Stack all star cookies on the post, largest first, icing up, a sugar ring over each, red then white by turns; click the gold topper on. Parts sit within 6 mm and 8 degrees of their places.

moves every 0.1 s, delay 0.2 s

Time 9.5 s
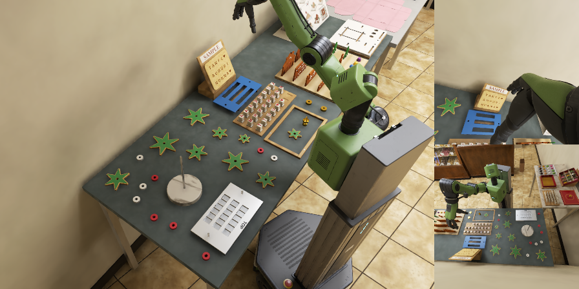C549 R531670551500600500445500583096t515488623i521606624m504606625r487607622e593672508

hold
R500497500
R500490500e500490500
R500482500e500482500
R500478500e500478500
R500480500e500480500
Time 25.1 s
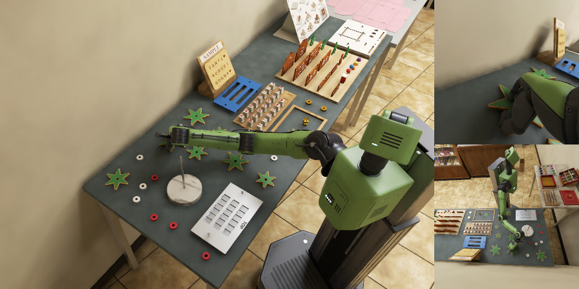C549 R451787496463593503509500600014t517526605i518566606m506544571r490540563e538762477

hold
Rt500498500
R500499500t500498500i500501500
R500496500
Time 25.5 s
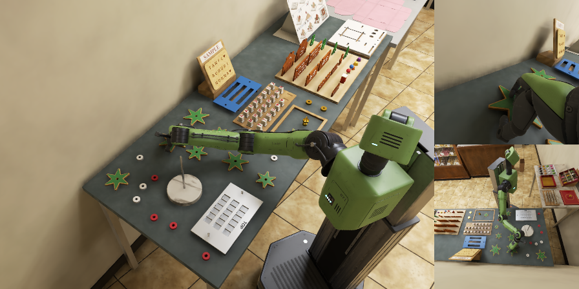C549 R451786496463593503509500600029t516516607i516578608m506544574r490540566e538761477

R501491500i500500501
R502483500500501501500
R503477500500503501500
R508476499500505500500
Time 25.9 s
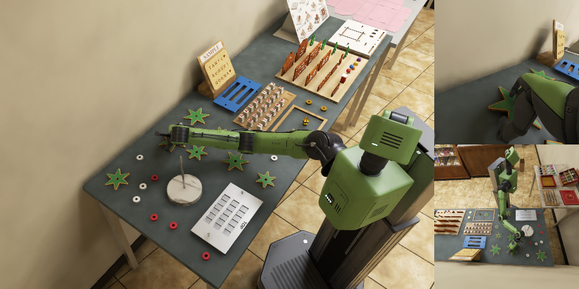C549 R451784496463593504510500600032t516515607i516579608m506544574r490540566e537761477

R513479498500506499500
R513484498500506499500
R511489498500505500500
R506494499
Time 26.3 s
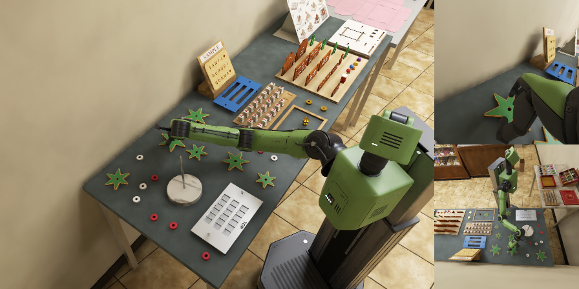C549 R454775496463593506516500599032t516515607i516579609m506544574r490540566e536758478

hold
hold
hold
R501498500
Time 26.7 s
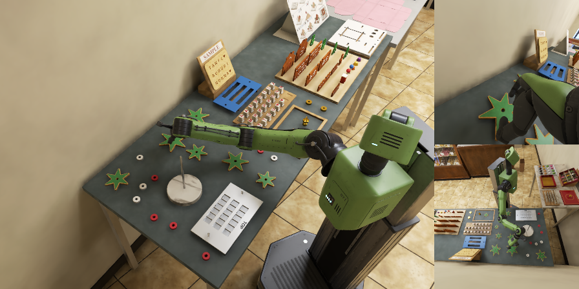C549 R457771496463593508520500598032t516515607i516579609m506544574r490540566e536757479

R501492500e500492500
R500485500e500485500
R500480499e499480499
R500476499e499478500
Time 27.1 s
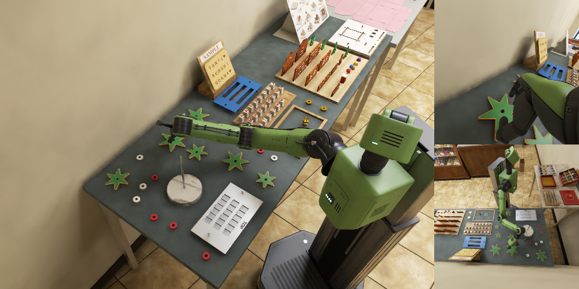C549 R457769496463593508520500598032t516515607i516579609m506544574r490540566e536756479

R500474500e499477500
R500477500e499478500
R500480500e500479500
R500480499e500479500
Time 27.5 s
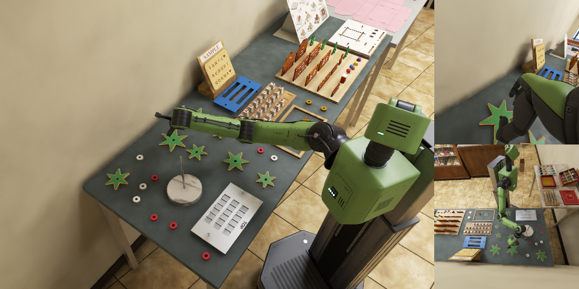C549 R457759496463593507520500598032t516515607i516579609m506544574r490540566e536747479

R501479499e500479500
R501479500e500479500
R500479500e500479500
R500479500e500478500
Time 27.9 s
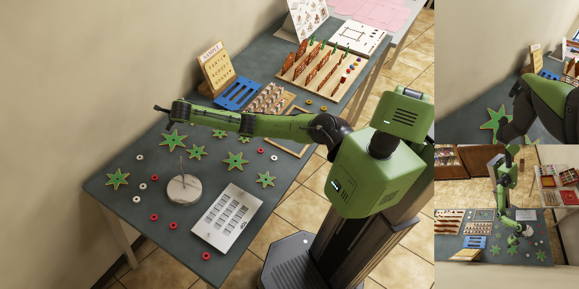C549 R457750496463593507520500598032t516515607i516579609m506544574r490540566e536738479

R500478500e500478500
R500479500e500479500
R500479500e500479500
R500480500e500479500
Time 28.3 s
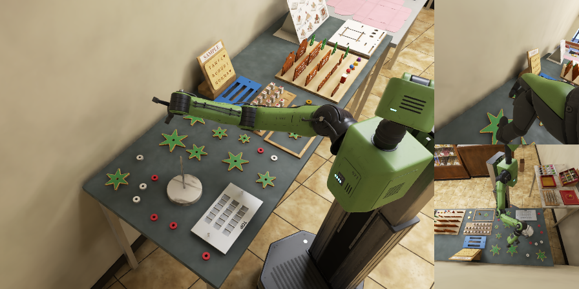C549 R457740496463593507520500598032t516515607i516579609m506544574r490540566e536728479

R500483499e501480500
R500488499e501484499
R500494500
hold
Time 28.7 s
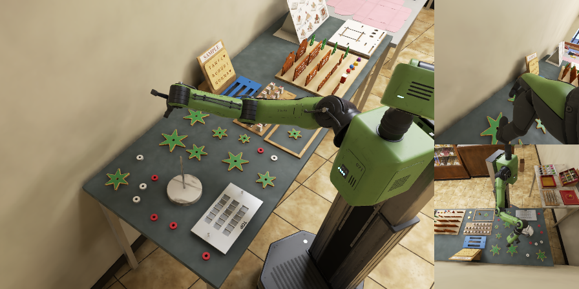C549 R457732496463593508520500598032t516515607i516579609m506544574r490540566e536718479

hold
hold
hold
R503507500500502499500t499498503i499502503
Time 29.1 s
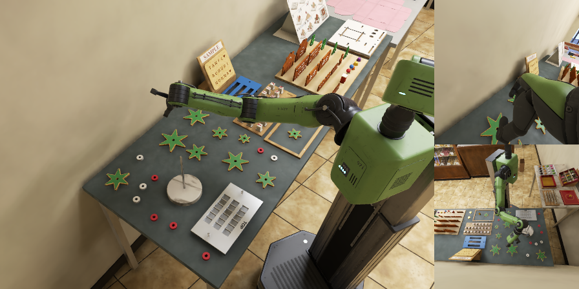C549 R457732496463593508520500598032t516515607i516579609m506544574r490540566e536717479

R505518501500503499500t499494510i499507511
R507529503500505499500t499493511
R509536504500506500500i500505507
R511541505501507500500
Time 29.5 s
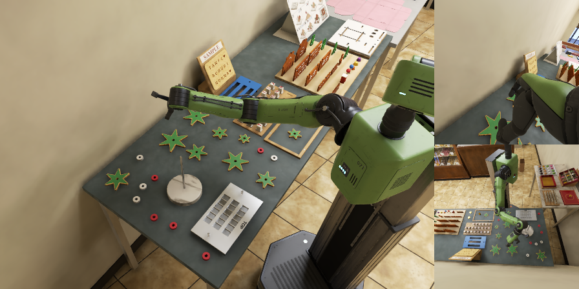C549 R459739497465593509524500597040t515509616i515585618m506544574r490540566e538720479

R512544505500506500500
R512544504500505500500
R511541504500504501500
R510536504500503501500
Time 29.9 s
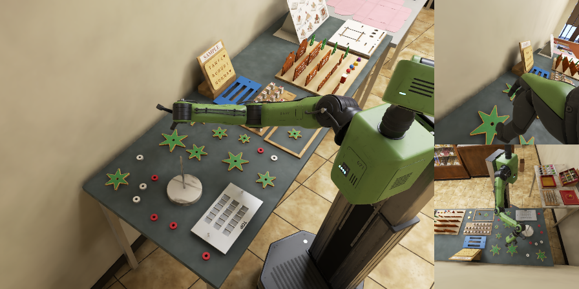C549 R463755499466593512532499595043t515508619i515587620m506544574r490540566e543725479

R508529503500502500500
R506520502
R504513501
hold
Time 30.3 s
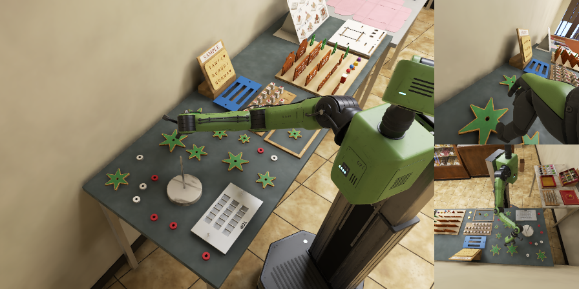C549 R467770501466593514536500593043t515507619i515587620m506544574r490540566e548730479

R500502500
hold
hold
hold
hold
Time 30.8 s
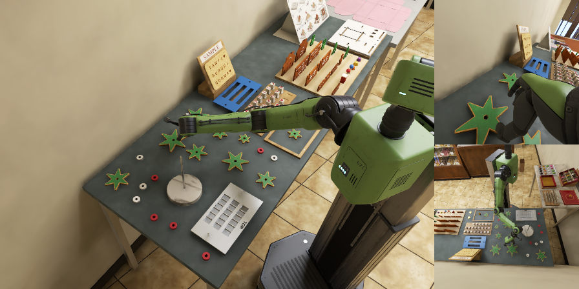C549 R468772501466593513536500593043t515507619i515587620m506544574r490540566e549731479

R498501500500498500500
R495503500500496500500
R492505501500494500500
R490507501500492500500
R491512501500490500500
R493516501500490500500
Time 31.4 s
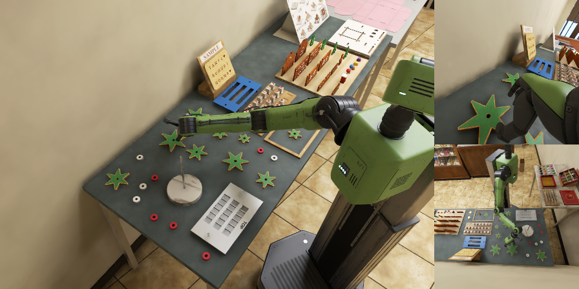C549 R466773501465593511531500595043t515507619i515587620m506544574r490540566e549731479

R496517501500491501500
R498515500500493501500
R500511500500496500500
R500507500500498500500
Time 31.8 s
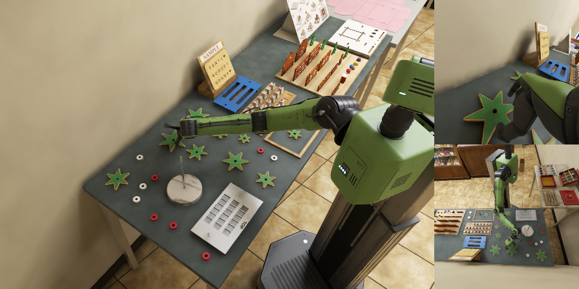C549 R462780501463593506517500599043t515507619i515587620m506544574r490540566e550732479

R500503500500499500500
hold
hold
R498506500500496500500t500502497i500495494
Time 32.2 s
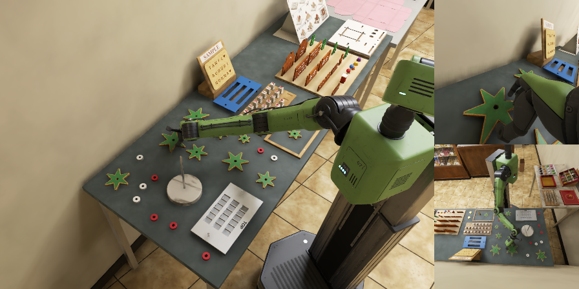C549 R462783501463593505513500599043t515507619i515587620m506544574r490540566e551733479

R497512500500493500500t501510488i501488487
R498510500t502511488i502489489
Rt502510491i502491493
R500500500t499498504i500501503
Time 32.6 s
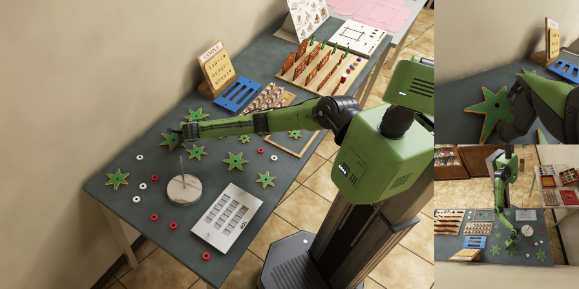C549 R462786501463593503508500600036t515511615i515580614m506544574r490540566e552734478

Rt498499506i500497503m500500498r500500498
Rt498501505i500496502m500500497r500500497
R500498500t498499503i500497500m500500497e501496500
R500492500t499500500i500497498m500500497r500500497e501489500
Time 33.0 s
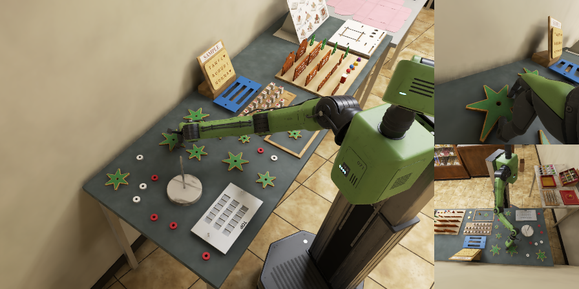C549 R461786501463593503507500600030t516516611i516578612m506544574r490540566e551734478

R501483501t499501499m500500497r500500497e502482501
R502474501t500503498m500500497r500500497e501478502
R502470500t500503498i500499498m500500497r500500497e501476502
R501474500t501501494i500500497m500500506r500500505e501477501
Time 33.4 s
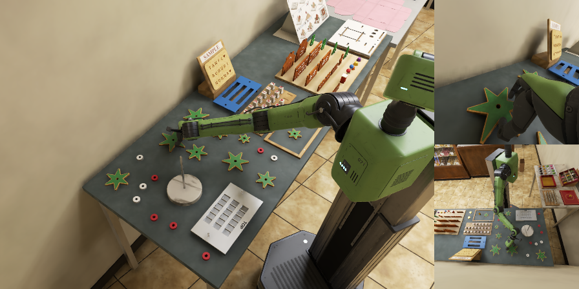C549 R461782501463593502507500600028t515516613i516575610m506544570r490540562e551730478

R500477501t501505495e501478501
R500478501t501499496i501497499e500478500
R500501500500500500500t500502499e500497499
Rt500499500i500499500e500511500
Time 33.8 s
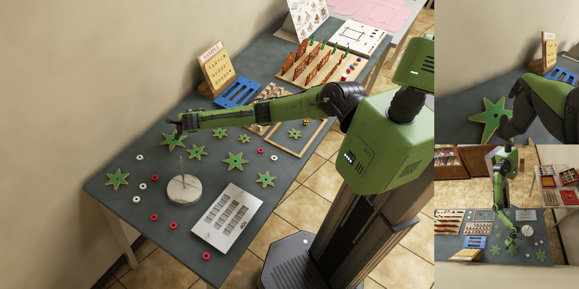C549 R461771501463593503507499600025t516519608i516575608m506543573r490540564e552719479

Rt500504499i500497499m500500498r500500499
Rt501506498i501495498m500500497r500500497
Rm500500497
Rt501505499i501495499m500500497r500500497
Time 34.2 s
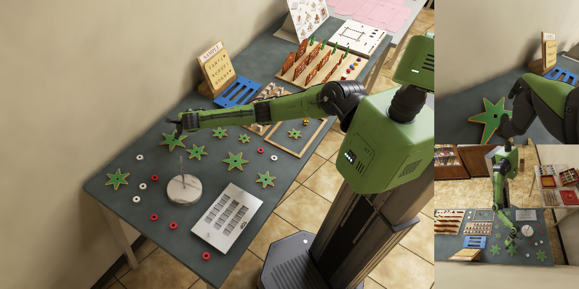C549 R461771502463593503507499600022t516521607i517572607m506544574r490540566e552720479

R502496499500502500500t500501502i499500502m500500499r500500499
R504492499500505500500t499492509i498508509m500500501r500500501
R505487499500508500500t498483513i497517513m500500503r500500504
R507484498500510500500t497483510i498518511m500500503
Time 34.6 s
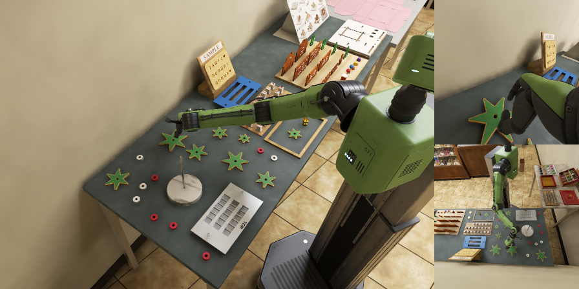C549 R462770501463593504509500600014t517527606i517567607m506544571r490541562e552719479

R508482498500512500500t498489505
R508482498500512500500t499494502m500500501
R507483499500511500500
R507485499500510500500
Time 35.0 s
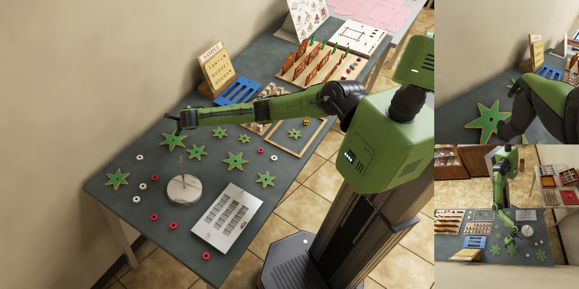C549 R464764501464593508522500598040t514510618i515585620m506544574r490540566e550718479

R506488499500508500500t501500500
R504491499500505500500
R502495499
R501498500
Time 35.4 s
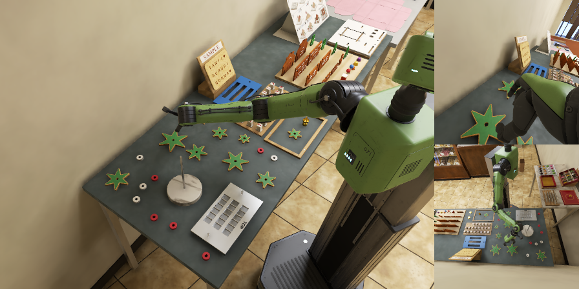C549 R467758501465593513536500593043t515507619i515586620m506544574r490541566e549717479

hold
hold
hold
R500503500e499503499
R500511500e499511499
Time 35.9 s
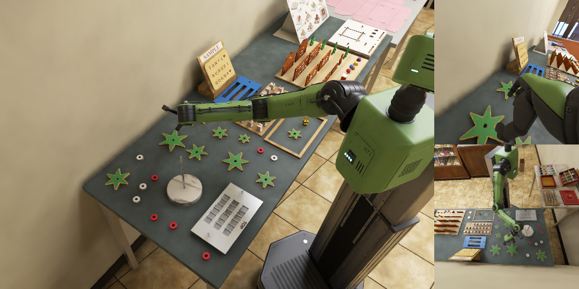C549 R468757501465593514538500593043t515507619i515586620m506544574r490541566e548716479

R500519499e500518499
R500524499e500522499
R500525500e500522499
R500523500e500522499
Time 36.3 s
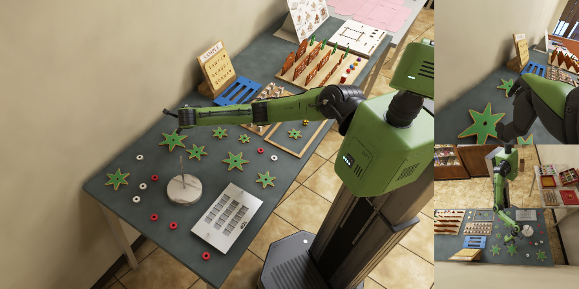C549 R468763501466593514538500593043t515507619i515586620m506544574r490541566e548721479

R500517500e499520500
R500509499e498514501
hold
hold
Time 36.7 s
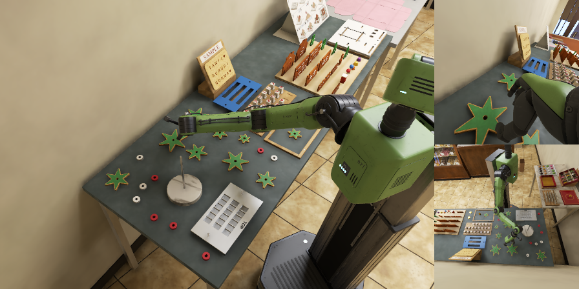C549 R468772501466593514538500593043t515507619i515586620m506544574r490541566e549730479

hold
hold
R498502501500499500500
R496504501500497500500
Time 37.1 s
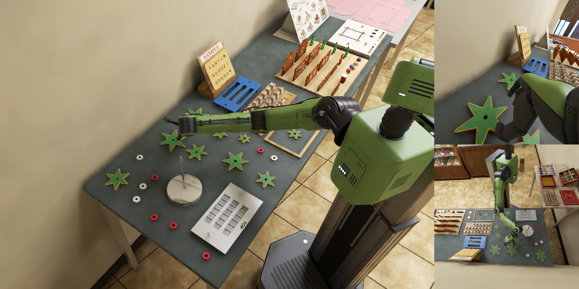C549 R468772501465593514538500593043t515507619i515586620m506544574r490541566e548731479

R494506501500494500500
R493508501500493500500
R491511501500491500500
R490513501500489500500
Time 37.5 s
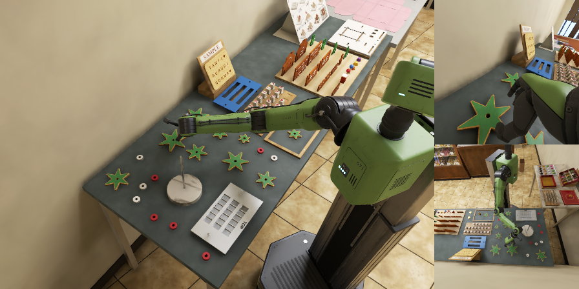C549 R465774501465593511531500595043t515507619i515586620m506544574r490541566e549732479

R492515501500490500500
R496516501500492500500
R498514500500493500500
R500512500500495500500
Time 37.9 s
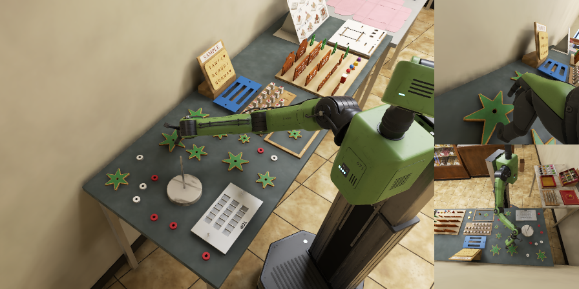C549 R462780501464593507518500598043t515507619i515586620m506544574r490541566e549733479

R500508500500497501500
R500506500500498500500
R500504500500498500500
hold
